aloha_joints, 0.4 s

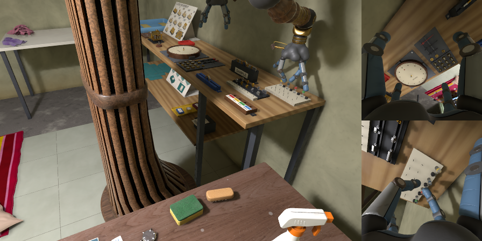R joints 34 31 -62 60 28 -77 38, 693 -250 978, 0 1 -100, 93 -36 0, 14, tips 0 -17 179, 144 0 160, 0 16 179, -143 0 160. L joints -38 35 73 89 -34 -98 53, 663 337 1145, 0 0 -100, 0 -100 0, 195, tips 0 110 179, 110 0 179, 0 -110 179, -110 0 179. Torso joints 785. Base. Camera -324 -927 1447, 42 72 -55, 87 -50 0
[-0.671, 0.610, 1.279, 1.550, -0.587, -1.716, 0.924, 1.00, 0.000, 0.110, 0.179, 0.110, 0.000, 0.179, 0.000, -0.110, 0.179, -0.110, 0.000, 0.179, 0.599, 0.540, -1.080, 1.047, 0.489, -1.342, 0.670, 0.07, 0.000, -0.017, 0.179, 0.144, 0.000, 0.160, 0.000, 0.016, 0.179, -0.143, 0.000, 0.160, 0.785, 0.000, 0.000, 0.000]

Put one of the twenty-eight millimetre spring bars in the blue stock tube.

[-0.670, 0.611, 1.278, 1.548, -0.588, -1.716, 0.924, 1.00, 0.000, 0.110, 0.179, 0.110, 0.000, 0.179, 0.000, -0.110, 0.179, -0.110, 0.000, 0.179, 0.700, 0.498, -1.154, 1.107, 0.466, -1.344, 0.553, 0.06, 0.000, -0.016, 0.179, 0.146, 0.000, 0.157, 0.000, 0.015, 0.179, -0.146, 0.000, 0.158, 0.785, 0.000, 0.000, 0.000]
